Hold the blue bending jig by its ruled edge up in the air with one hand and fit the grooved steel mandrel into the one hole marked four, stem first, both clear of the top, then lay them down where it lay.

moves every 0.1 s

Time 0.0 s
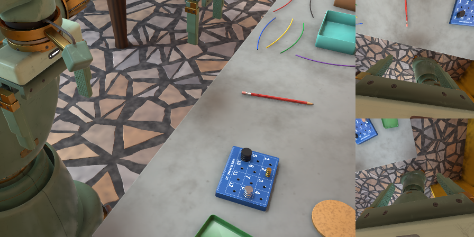C543 R456596356500600500452499412110e402560312 L513614443499600500452500412110e495580509

L499499500
R506504503503501497500 L502501493500505500500
R515512508509502492500 L506504481500512500500
R522518510513503489500 L509507472500518500500
R524519510514504488460 L509508469500519500500
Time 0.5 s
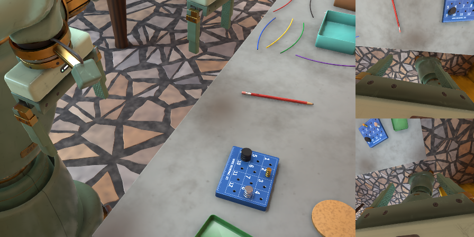C543 R463601359510599512450516415096e404567308 L516616434499600501437500422110e498580503

R523518512514504488460 L509508470500519499500
R523518513515504488460 L508508470499519499500
R524518512515503488500 L509509470499519500500
R524517511515503487500 L509509470500519500500
R523516511514504487500 L509509471500519499500
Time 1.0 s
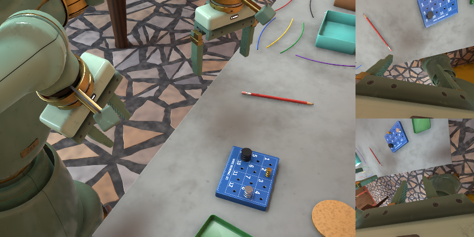C543 R476611365532588535452547426040e406583301 L521621419499600501414499448110e504584488

R523516511514504487500 L509510471499519499500
R523516511514504488500 L509511472499519499500
R524517511515504488500 L509511471500520499500
R523516511515503487500 L509511472500520499500
R523516510514503487500 L508512472500519500500
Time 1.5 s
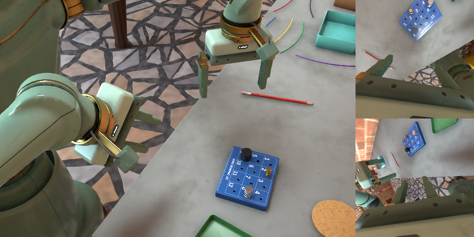C543 R488619370551568552460573444040e406601297 L526626404499600501402499481110e507590472

R523515510514504487500 L508514472499519500500e502520468
R523515511514504487500 L509514472499519499500
R523515511514504488500 L509515473499519499500
R522514510514504488500 L508516474500519499500
R522514510514504487500 L508518475500519499500
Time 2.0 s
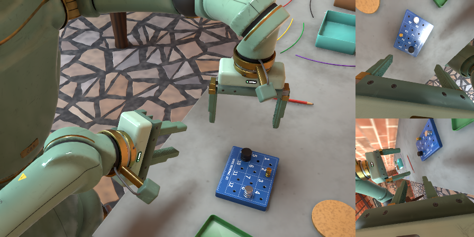C543 R500627376567541562474591467040e407619298 L530635389499600501401499516110e507600456

R522514510514503487500 L508518475500519499500
R517511508511502490500 L507520476499516499500
L507523477499511499500
L505518484500505499500
R499500500 L502508493500502499500
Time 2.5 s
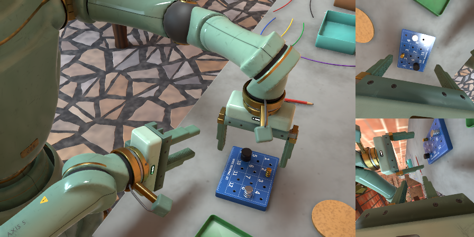C543 R506630378572526565484596479040e408631302 L533645379499600501407499536110e502607441

hold
hold
hold
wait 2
R499499501 L500498500
L499497500
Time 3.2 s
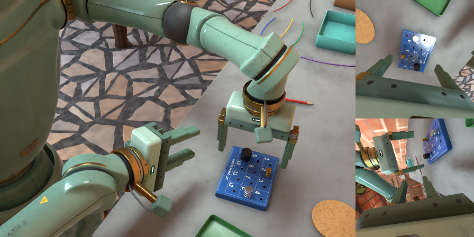C543 R506631378572526565484596479040e408631302 L534644378500600500407500536110e502608441

L499498500
R499499500
hold
L499503500
L499518498
L499531497
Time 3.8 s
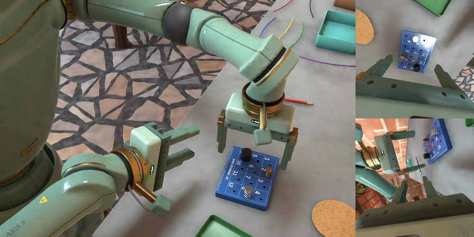C543 R506631378572526565484596479040e407631302 L534647378500600500407500536110e502609441

L499531498
L499522499499499500500
L499516500
L499513500
L499509501
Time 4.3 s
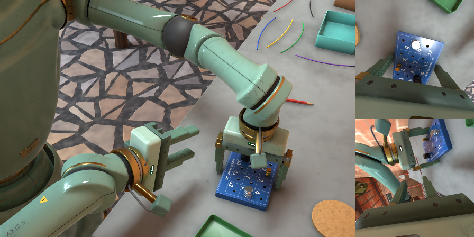C543 R506631378572526565484596479040e407631302 L533659377500600500406500535110e502617442

L500504501
R499499501
hold
L499500500500500500460
L499499500500500500460
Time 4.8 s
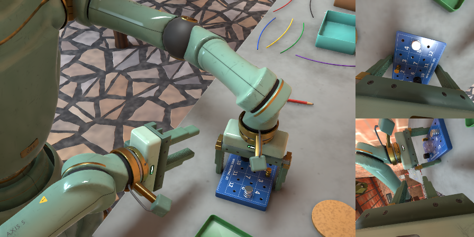C543 R506631378572526565484596479040e407631302 L533660378500600499406500535109e502618442

L499499500500500500460
L500500500500500500490
L500500500500500500490
L500500500500500500490
hold
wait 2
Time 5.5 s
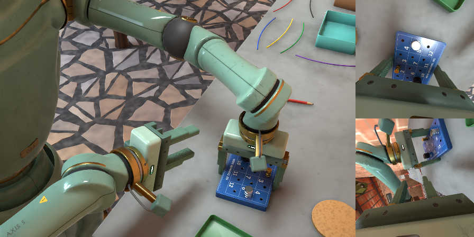C543 R506631378572526565484596479040e407631302 L533660377500600499406500535100e502618442

L499500501
hold
hold
L499491502
L500482505
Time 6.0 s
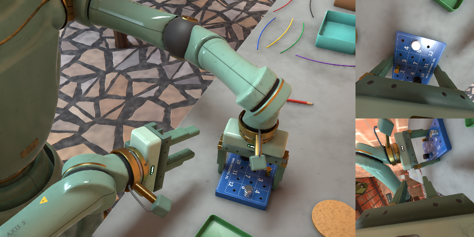C543 R506631378572526565484596479040e407631302 L533659378499600500406499535100e502617442

L501468512500496499500
R500499501501501499500 L501459519500491499500
R508504505506502495500 L503457528500488500500
R517510509511503491500 L504461534500488501500
R521513511513503488500 L505469538500488500500
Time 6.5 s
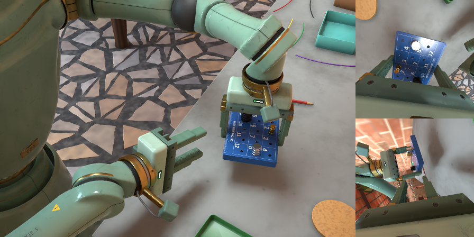C543 R510633380575516565489599487040e408637305 L535643389500600500402500521100e506608453

R520511510513503488500 L505475536500489500500
R512507506509503492500 L502483524500493500500
hold
hold
hold
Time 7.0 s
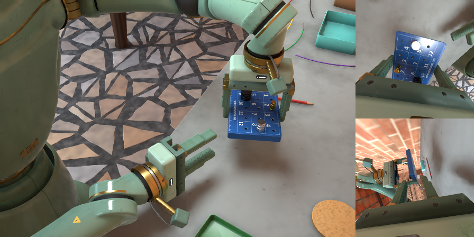C543 R515636382578500563500600500040e410645310 L536637398500600500401500511100e508603463

R509495510
R519492519
R525493523
R524498520
R520499517
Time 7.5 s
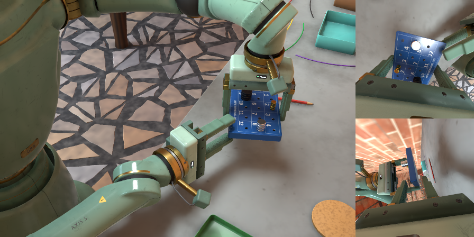C543 R526634391578500563500600500040e420645318 L536637399500600500401500511100e508603463

R516499514
R510499508
R505499504
hold
hold
hold
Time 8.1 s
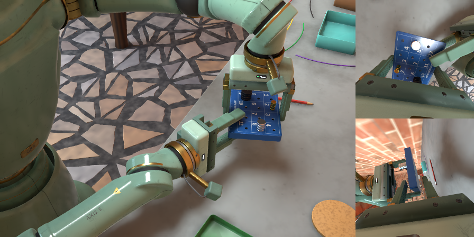C543 R530634395578500563500600500040e425644322 L536637399500600500401500511100e508603463

R499499500500500500460
hold
hold
R499499501
hold
hold
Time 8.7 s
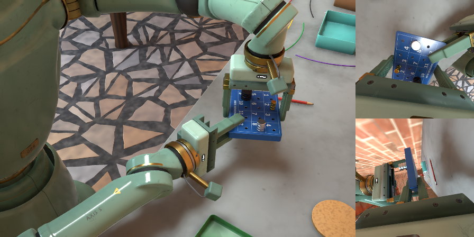C543 R530634395578500563500600500015e425644322 L536637399500600500401500511100e508603463

hold
L499499500500500500510
hold
hold
hold
L499498501
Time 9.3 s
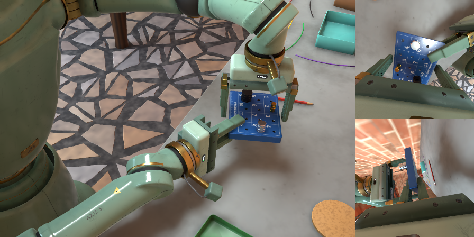C543 R530635394578501563499600499015e425644322 L536637399500600500401500511110e508603462

L499491501
L499483500
L499476500
L499474498500500500460
L500482488500500500460
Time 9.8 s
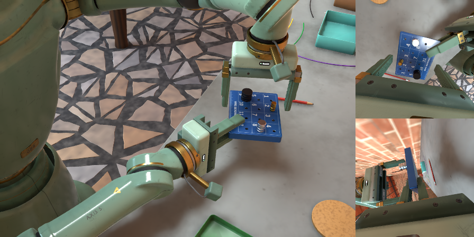C543 R530635395578501563499600499015e425644322 L536629398500600500401500511099e507597461

L500493476500500500460
L501500469501500500460e489502462
L501502471
L500503482
hold
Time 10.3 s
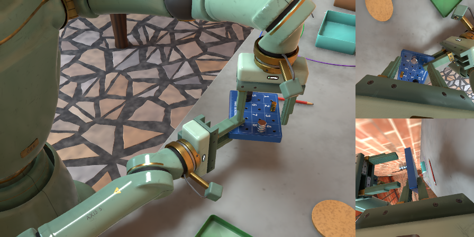C543 R530634394578501563499600499015e425644322 L537628386499600501401499511068e503596445

hold
hold
hold
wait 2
L499503500499501500500
L500508500498501500500
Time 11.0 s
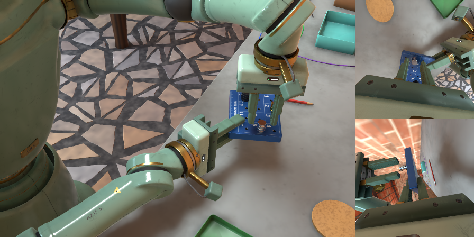C543 R530634394578501563499600499015e425644322 L537628386500600500401500511030e503596445

L500511500
L499510500
L498507500
L499503500
hold
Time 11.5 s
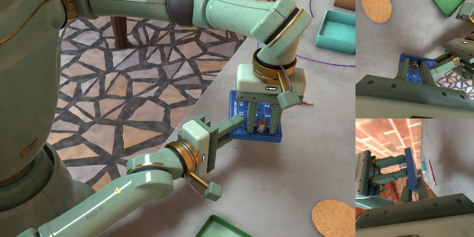C543 R530635394578501563499600499015e425644322 L537633385499600499401500511030e504600447

L499500500
hold
L499499501500500500471
hold
hold
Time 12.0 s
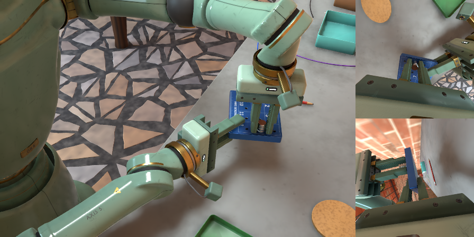C543 R530635394578501563499600499015e425644322 L537634385499600499401499512015e504600447

hold
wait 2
L499495500
L499491500
L499487500
L499486501
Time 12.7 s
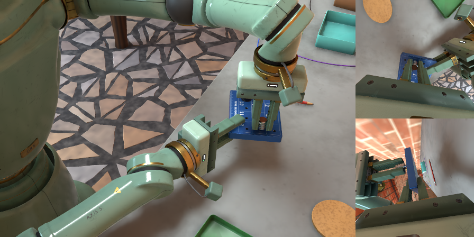C543 R530634394578501563499600499015e425644322 L537631385499600499401499511015e504598446

L499490501
hold
hold
L499498500
hold
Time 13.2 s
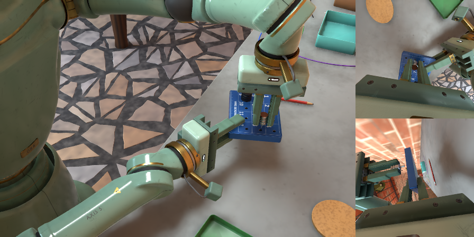C543 R530635394578501563499600499015e425644322 L538628385499600499401499511015e503597446

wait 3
L498499501
hold
L498499501
hold
hold
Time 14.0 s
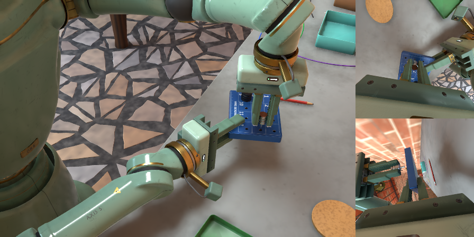C543 R530634394578501563499600499015e425644322 L537629386499600499401499511015e503597446

L505499500500502500500
L512499499500504500500
L514499498500504500500
L513499499500503500500
L508500500500500499500
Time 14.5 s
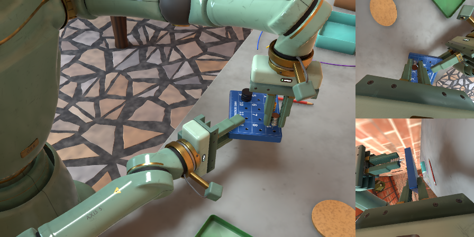C543 R530634394578501563499600499015e425644322 L543629385498600499401498517015e500595440

L503502500500497499500
L500502500500496499500
L499502500500496500500
hold
hold
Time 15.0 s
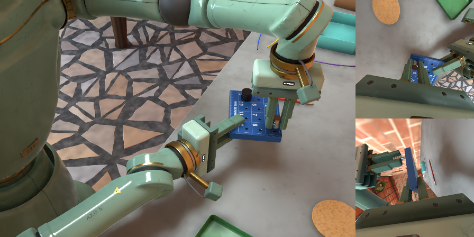C543 R530634394578501563499600499015e425644322 L544630385499600499401499511015e500596439

hold
L499498500500499500500
L499499500500498500500
L499500500500497500500
L499502501500496500500
L499502501500495500500
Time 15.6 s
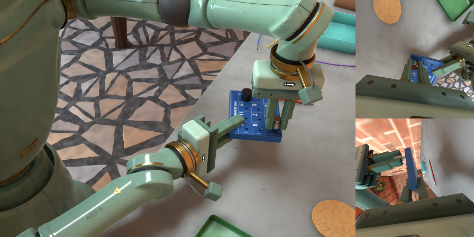C543 R530634394578501563499600499015e425644322 L544631385499600499400499507015e500596439

L499502501500495500500
hold
hold
hold
L499500500500500501500
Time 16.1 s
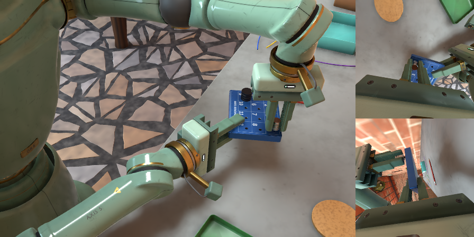C543 R530634395577501563499600499015e425643322 L544632385499600499400499503015e501597439

L499503500
L499504500
L499504501
hold
hold
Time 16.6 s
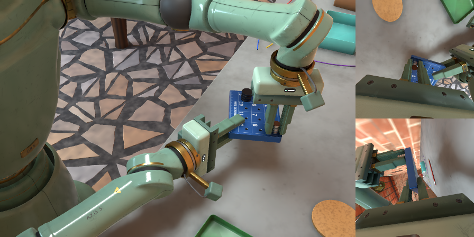C543 R530635395577501563499600499015e425643322 L544633385498600499400498503015e501598439

hold
L498500501500500500514
hold
L499499500
hold
